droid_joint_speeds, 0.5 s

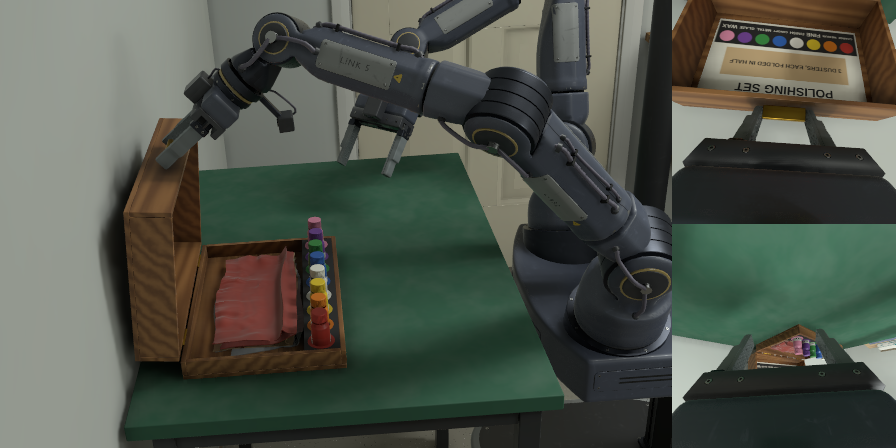R joints 22 0 22 117 18 38 -64, 432 -158 102, 42 48 -77, -75 66 0, 90. L joints -6 39 29 49 -59 58 29, 721 142 275, 77 0 -64, -1 100 0, 60. Torso joints 317. Base. Camera 508 1302 734, -1 -89 -46, -100 4 -6

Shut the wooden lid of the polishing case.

[0.00, 0.00, 0.00, 0.00, 0.00, 0.00, 0.00, 0.18, 0.05, -0.23, -0.01, 0.37, 0.04, -0.05, 0.15, 0.50, 0.000, 0.000, 0.000, 0.000]
